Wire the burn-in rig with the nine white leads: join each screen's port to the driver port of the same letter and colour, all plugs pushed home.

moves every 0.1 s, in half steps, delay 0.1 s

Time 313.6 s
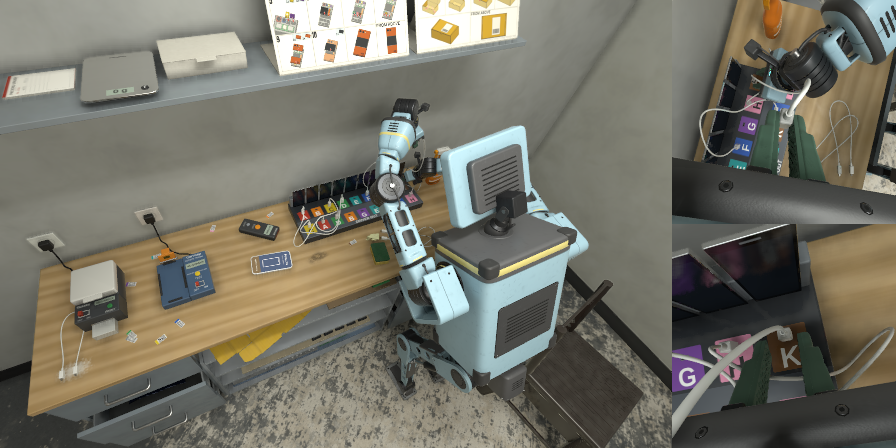C551 R606785549478585548591500540027e691718504 L593708521539588527544508411010e554690438

R564434460 L504506500
R576446462498500498500 L508518499
R586452465498500498505e589468487 L514530498500500498500
R591454467496500499500e592470480 L522546497501500496500e475514497
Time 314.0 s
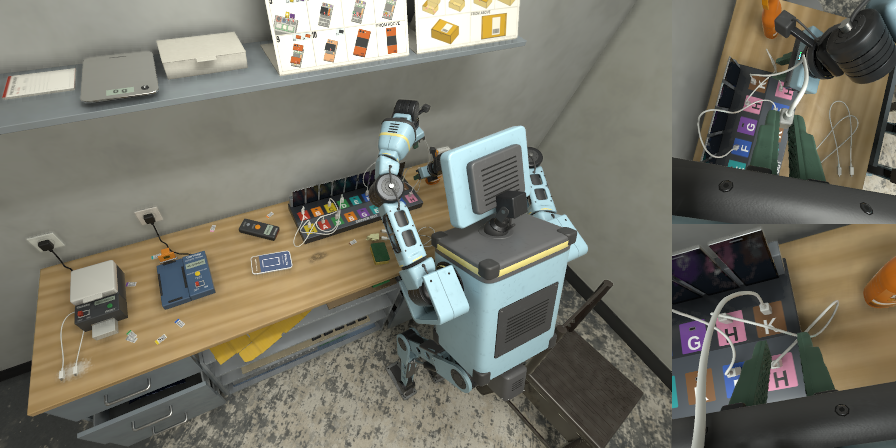C551 R620770540479585548591500540027e707709503 L595709521539588527544508411010e554691438

R593454466492500497504e592476476 L528558497501502496500
R593450466489500495500 L532564496500502496500
R593450468489500493505 L534568496499502494500
R591452469487500494500 L534568496
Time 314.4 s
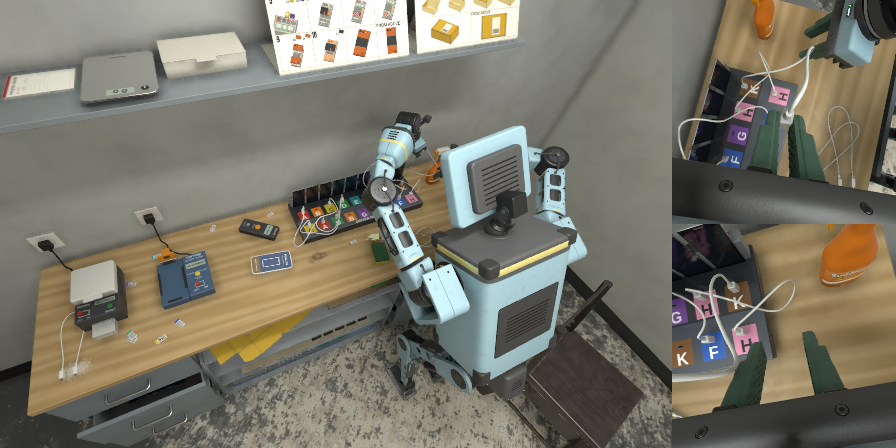C551 R639760532480587544591500540036e727703498 L600721520541587527543507410010e549696438

R591450469485500494505 L532568496501500496500
R593448468485500494500 L533568494501500494500
R593450466487500494505 L529570492499502494500e488528501
R591450469487500494500e564522464 L519574488500502496500
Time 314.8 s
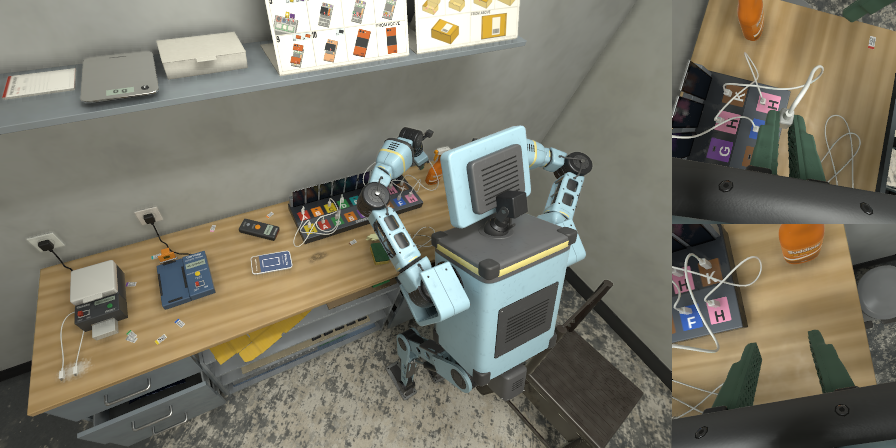C551 R659748525484592536591501540046e744703489 L608736519545585527543506410010e545704439

R589450469487500494504 L507578479501500494500
R581458472487500494500 L492586471501500494500
R567462475489500493500 L480592466499502494500
R548472484491500495500 L470590469499502492500e457552475
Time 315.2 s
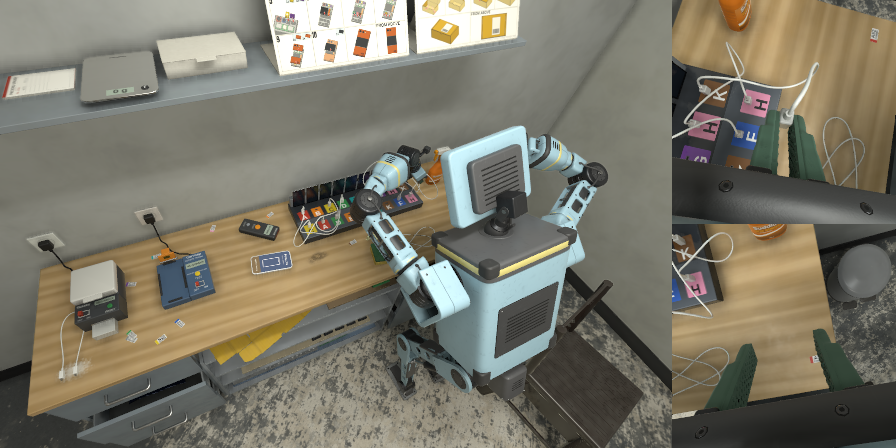C551 R678738518487595528591501541055e756707481 L610754515548583527543505410010e539712437

R531482490494500497500 L461584479501502492500
R516492496 L447576497501502494500
L437566516501502492500
L432554533501500492500
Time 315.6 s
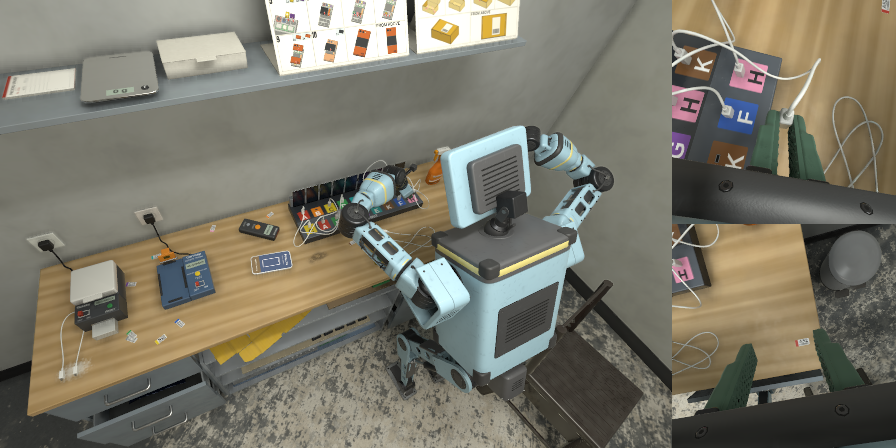C551 R685734515489597523591500541055e760708478 L601772511553580527542503409010e530724432

L430550539501500494500
L440542538501502496500e511532509
L453540530500500496500
L470534520
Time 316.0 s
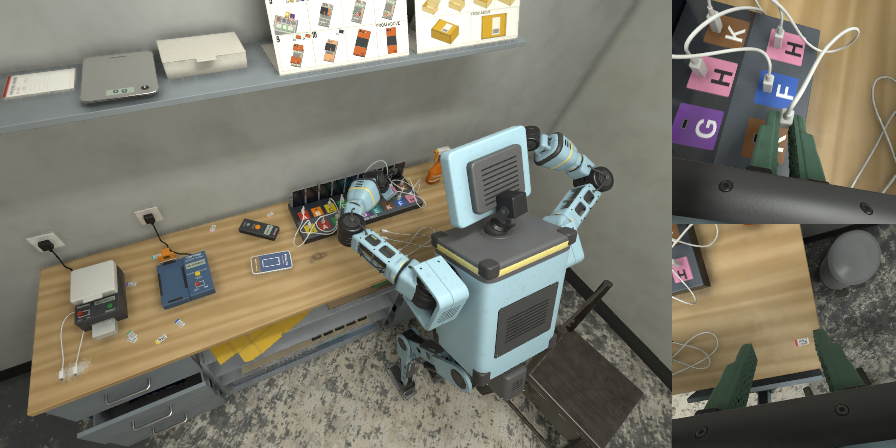C551 R685734515490597523591500541055e760708478 L586783519558577526541501409010e530735431

L483530512
L491520507
L496512502
L500506500
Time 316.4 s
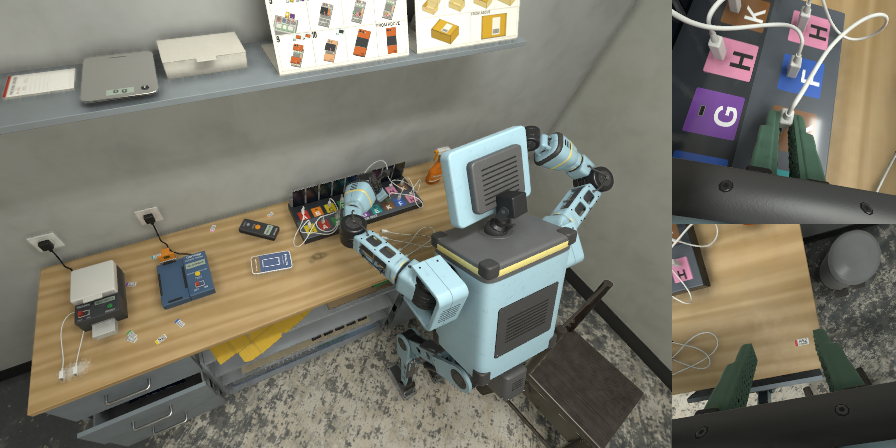C551 R685734515490597523591500541055e760708478 L582790522558577527541500409010e532739433

L500502500
hold
hold
L496502497505502489500
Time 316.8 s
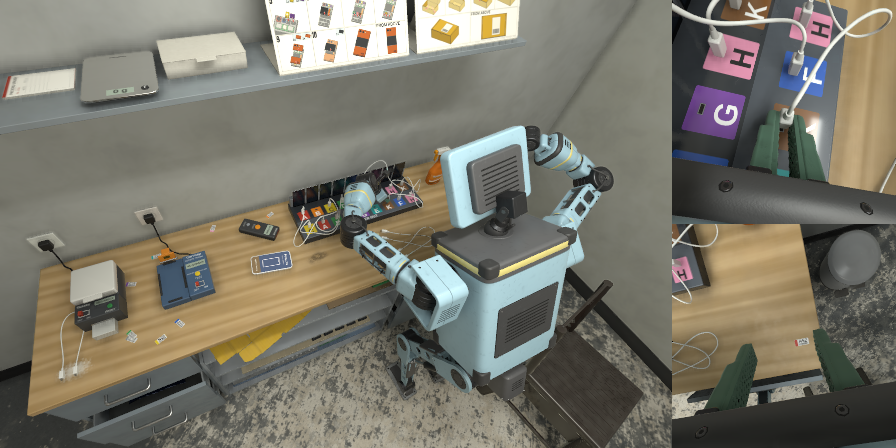C551 R685734515490597523591500541055e760708478 L582791522558577527541500409010e532739433

L491506495510504483500
R500500500 L491512495506502487500
L498510498
L506508501
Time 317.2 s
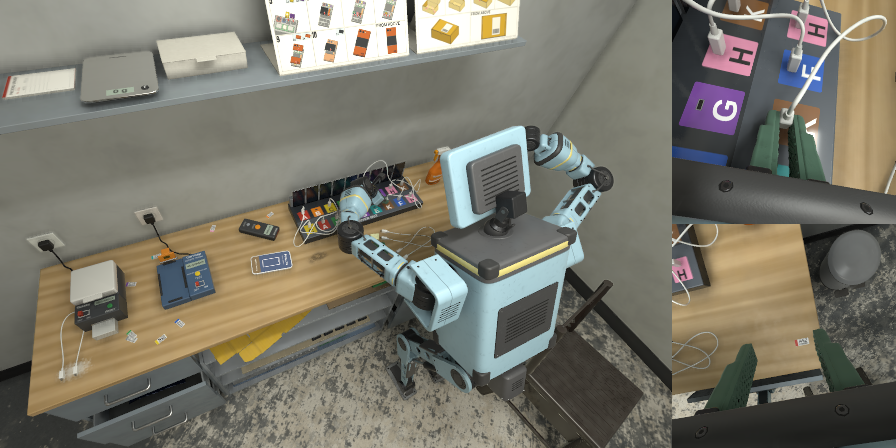C551 R685734515490597523591500541055e760708478 L580792521565570529540500408010e531744430

L510508503
L509508505
L509512505
L502518502
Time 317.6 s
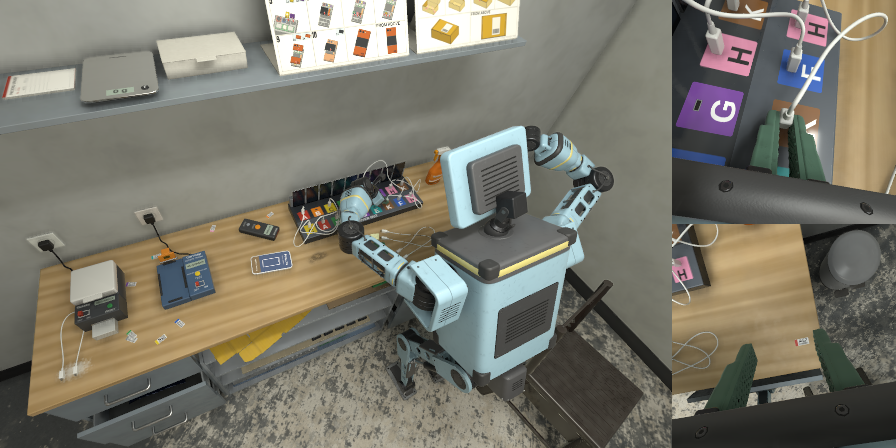C551 R685733515490597523591500541055e760708478 L581793521565571528540500408010e531744430

L496528499
L496542499500500500500
L498554500e508516503
L498554500
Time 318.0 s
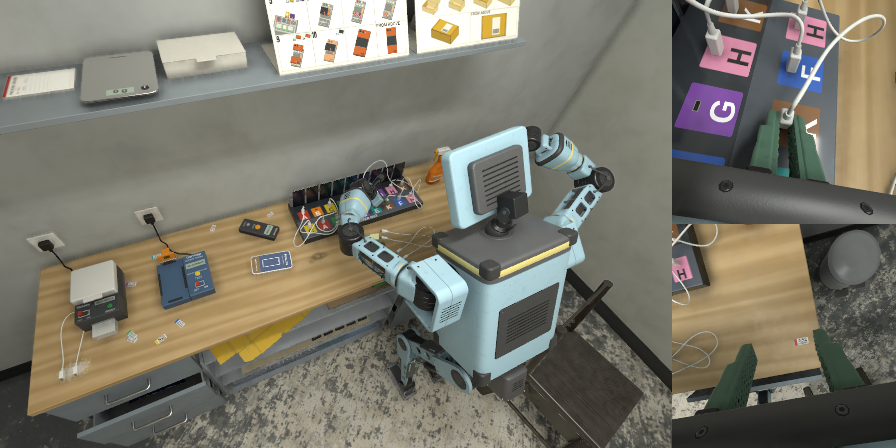C551 R686733514489597524591500541055e760708478 L581793521568567530539501408010e531746430

L500554500
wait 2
L498552500
L498554500
hold
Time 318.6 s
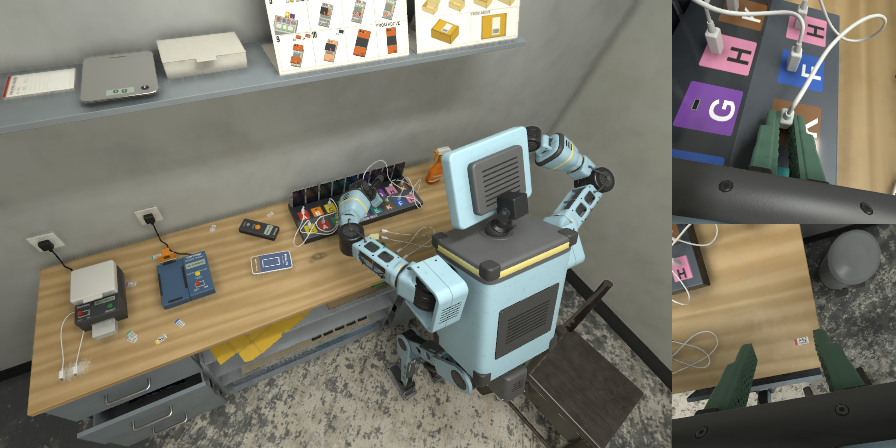C551 R686733514489597524591500541055e760708478 L581794521568567530539501408010e531747430

hold
L500528500
L500506500
L500500500
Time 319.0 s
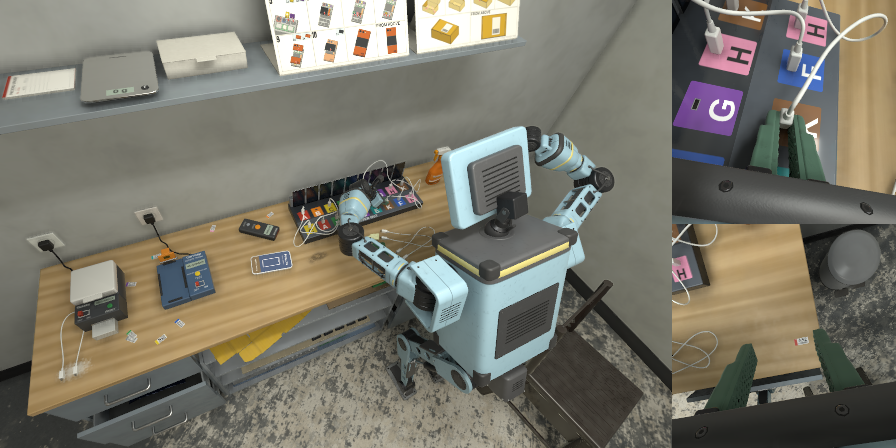C551 R686734515490597523591500540055e760708478 L581794521567568530540501408010e531746430

hold
hold
hold
L498500500500500500510
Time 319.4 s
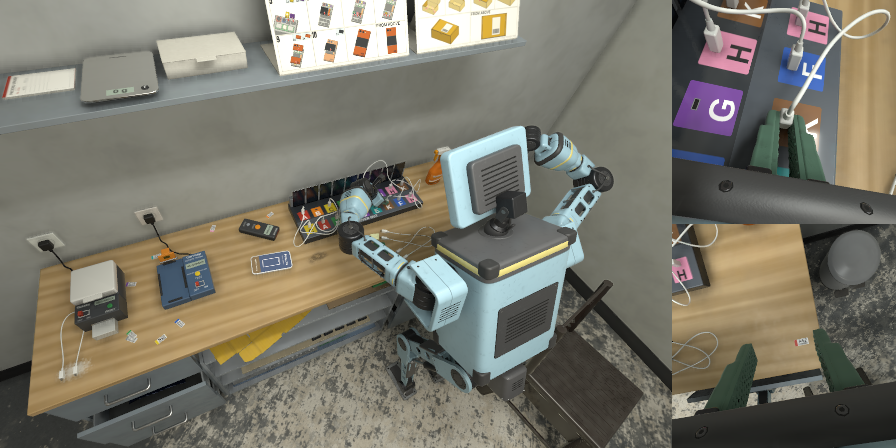C551 R686733515490597523591500541055e760708478 L581794521565570529540500408010e531745430

hold
hold
hold
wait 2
L498496498
